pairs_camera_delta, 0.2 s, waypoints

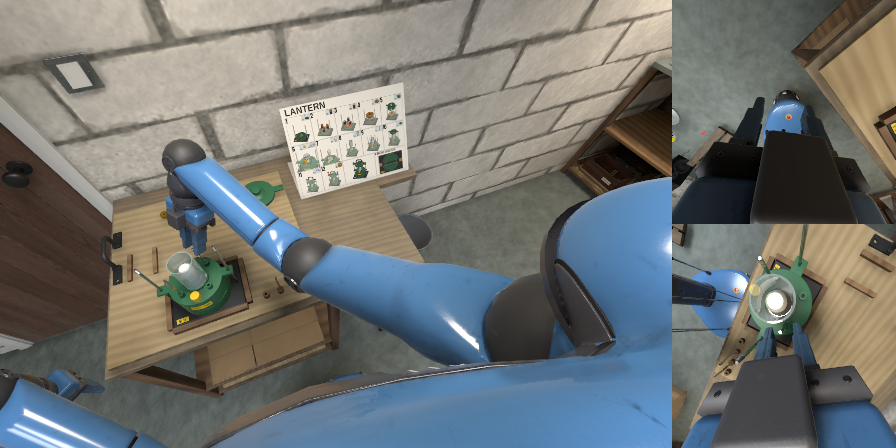R -335 50 701, -20 79 58, -85 -43 30, 26. L -538 378 629, -8 53 84, 52 -70 49, 54. Base. Camera 815, 0 -56 -83

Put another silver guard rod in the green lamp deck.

R: position x=+3 y=-25 z=-18 rotation rx=+2.8 ry=-3.0 rz=+3.2 | L: position x=+0 y=+0 z=+0 | base forward=-1 left=+0 turn_left=+0.0
